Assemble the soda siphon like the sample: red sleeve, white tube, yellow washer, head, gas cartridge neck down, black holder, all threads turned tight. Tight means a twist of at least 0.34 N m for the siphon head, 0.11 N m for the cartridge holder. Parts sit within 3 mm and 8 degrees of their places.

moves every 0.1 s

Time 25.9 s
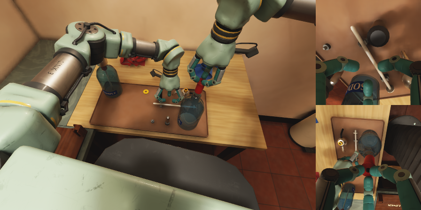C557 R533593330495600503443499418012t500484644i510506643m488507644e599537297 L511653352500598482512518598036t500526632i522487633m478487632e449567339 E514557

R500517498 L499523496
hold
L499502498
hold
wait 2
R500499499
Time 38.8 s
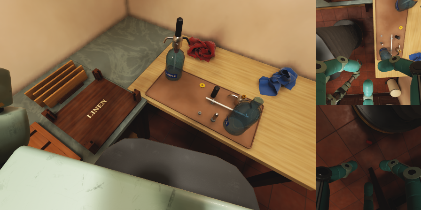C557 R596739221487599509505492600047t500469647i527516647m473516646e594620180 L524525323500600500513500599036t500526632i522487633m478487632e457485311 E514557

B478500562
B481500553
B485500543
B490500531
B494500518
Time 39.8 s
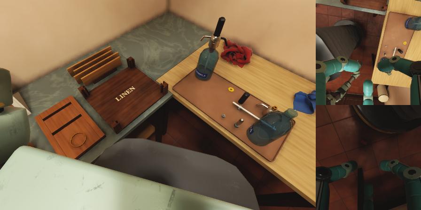C557 R596739220487599509505492600047t500469647i527516647m473516646e594620180 L524526323500600500513500599036t500526632i522487633m478487632e457485311 E514557

hold
R499500500 L498500499
R500503500e501504501 L499503500e502505501
R500507500e501508501 L499508500e502509500
R499511500e501513500 L499512499e502513500
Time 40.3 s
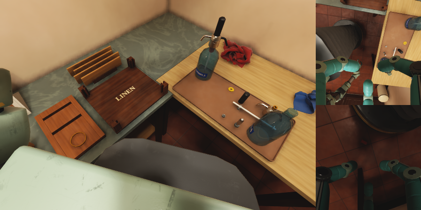C557 R596739221487599509505492600047t500469647i527516647m473516646e594621180 L524526324500600500513500599036t500526632i522487633m478487632e457486312 E514557

R499515500e501517500 L498515498e502517499
R499518499e501521500 L498519498e502521499
R499523499e500525500 L498523499e502525500
R500526499e500528501 L498527499e501528501
R500530500e499530503 L498530499e501530503
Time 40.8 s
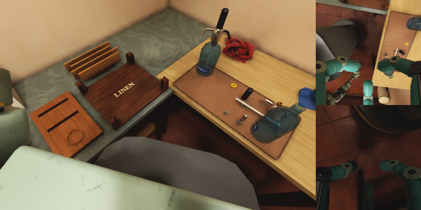C557 R596739220487599509505492600047t500469647i527516647m473516646e594621180 L524526323500600500513500599036t500526632i522487633m478487632e457486312 E514557

R500530500e499531504 L498530499e500530503
R499529500e499530503 L498529499e501529502
R499528499e499529502 L498528499e501528501
R499526500e500528501 L498527499e501528500
R499525500e501527500 L498526499e502528500
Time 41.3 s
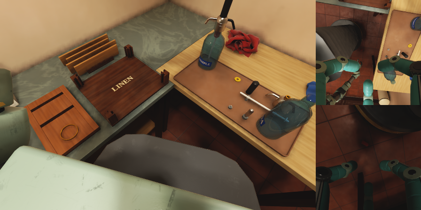C557 R596741220487599509505492600047t500469647i527516647m473516646e593622181 L524527323500600500513500599036t500526632i522487633m478487632e456486312 E514557

R500525500e501527500 L499525499e502528500
R500526499e501527501 L499525499e502528500
R500526499e500528501 L499526499e502527500
R499525500e500527501 L498526499e501527500
R499524500e500526500 L498525499e501526500
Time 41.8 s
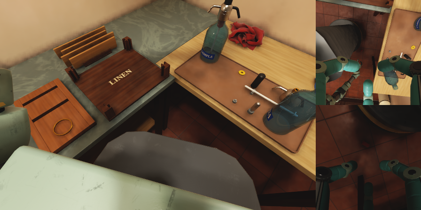C557 R596741220487599509505492600047t500469647i527516647m473516646e594623181 L524527323500600500513500599036t500526632i522487633m478487632e457487312 E514557

R499523500e501525500 L498523499e501526500
R500525500e500526501 L498524499e501526500
R500525500e500526501 L498525499e501527500
R500525500e500527500 L499525499e502527500
R500525500e500527501 L499526499e501528500
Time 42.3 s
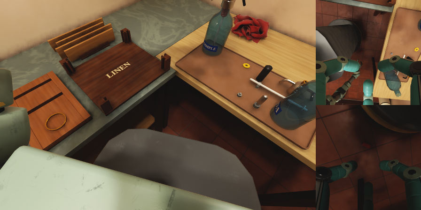C557 R596740221487599509505492600047t500469647i527516647m473516646e594622181 L524527323500600500513500599036t500526632i522487633m478487632e457486312 E514557

R499525499e500527501 L499526499e502527500
R499525499e500526501 L498525499e501527500
R499524500e501526500 L498524499e501526500
R500526500e500527501 L498526499e501527501
R500525500e500527501 L499526499e501527500
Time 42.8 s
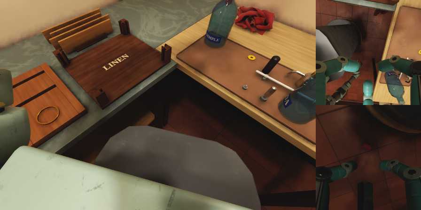C557 R596740221487599509505492600047t500469647i527516647m473516646e594622181 L524527323500600500513500599036t500526632i522487633m478487632e457486312 E514557

R500525500e500527501 L499525499e502527500
R499525500e500527501 L499525499e501527500
R500525499e501526500 L498525499e501527500
R500526499e500527500 L498526499e501528500
R500526500e500528500 L498526499e501528500
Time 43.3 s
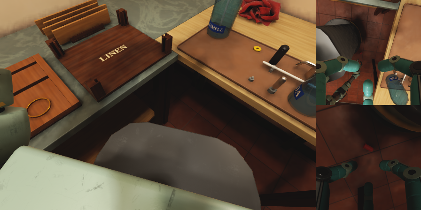C557 R596740221487599509505492600047t500469647i527516647m473516646e594622181 L524527323500600500513500599036t500526632i522487633m478487632e457486313 E514557

R499526500e500528500 L499526499e502528500
R499525500e501527500 L499526499e502528500
R500526500e500528501 L499527499e501528501
R500526500e500527501 L499526499e501527500
R500526500e500527501 L498526499e501527500
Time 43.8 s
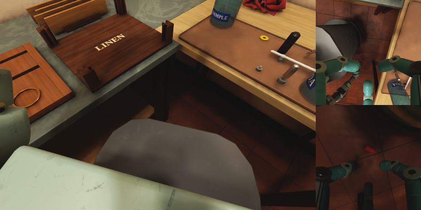C557 R596740221487599509505492600047t500469647i527516647m473516646e594622181 L524527323500600500513500599036t500526632i522487633m478487632e457486313 E514557

R499525500e501527500 L498525499e501527500
R500525500e501527500 L498526499e501528500
R500526499e500528500 L499526499e501528500
R500527499e500528501 L499527499e501528500
R500526499e500527500 L499525499e502527500
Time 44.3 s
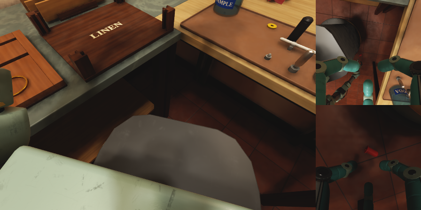C557 R596740221487599509505492600047t500469647i527516647m473516646e594621181 L524527323500600500513500599036t500526632i522487633m478487632e457486312 E514557

R499523500e501525499 L499523499e502526499
R500518500e503522496 L499519500e503524497
R500514500e502518497 L499515500e503519497
R500510500e501513498 L499510499e502514498
R499506500e500508500 L499506499
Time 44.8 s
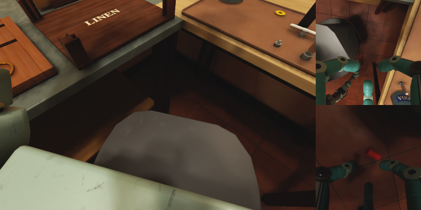C557 R596738221487599509505492600047t500469647i527516647m473516646e594620180 L524525323500600500513500599036t500526632i522487633m478487632e457485311 E514557

hold
hold
hold
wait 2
R500504500e500505501 L498504499e501505501
R500511500e500513501 L498511499e501512500
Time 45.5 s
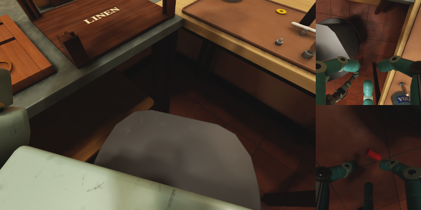C557 R596739221487599509505492600047t500469647i527516647m473516646e594620180 L524525323500600500513500599036t500526632i522487633m478487632e457486312 E514557

R500519500e500521501 L499519499e501521500
R500522500e500524500 L499523500e501524500
R500520500e501521500 L499520499e501521500
Re501513500 Le501513500
L499504499
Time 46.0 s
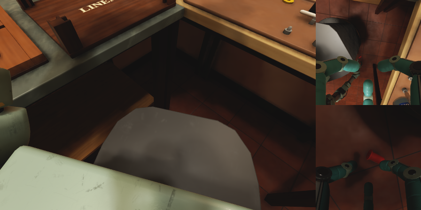C557 R596739221487599509505492600047t500469647i527516647m473516646e594620180 L524525323500600500513500599036t500526632i522487633m478487632e457485312 E514557

hold
hold
R497506503497500499500
R494513506494500498500
R492519508492500497500
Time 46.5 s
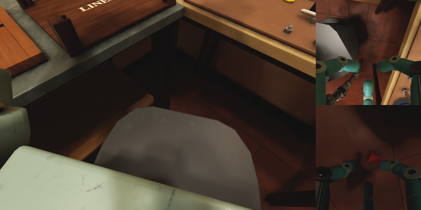C557 R595741222488599505505495600047t500469647i527516647m473516646e594622182 L524525323500600500513500599036t500526632i522487633m478487632e457485312 E514557

R492522509491499497500
R492523507492500497500
R493524506494500497500
R494525502496500498500
R496525501
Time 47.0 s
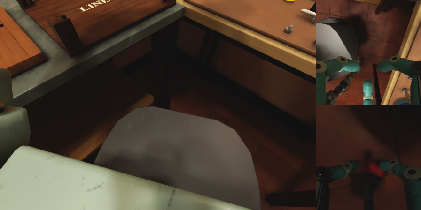C557 R593751224491600496505504600047t500469647i527516647m473516646e587631193 L524525323500600500513500599036t500526632i522487633m478487632e457485312 E514557

R498523499
R498520499
hold
R499506500
R500501500
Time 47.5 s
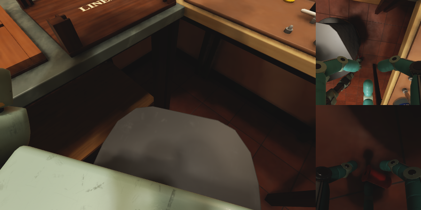C557 R592758223491599495504505600047t500469647i527516647m473516646e583635201 L524525323500600500513500599036t500526632i522487633m478487632e457485312 E514557

hold
hold
Rt500505500i496498500m503498500
Ri495497500m504497500
Rt500505500
Rt500505500i495497500m504497500
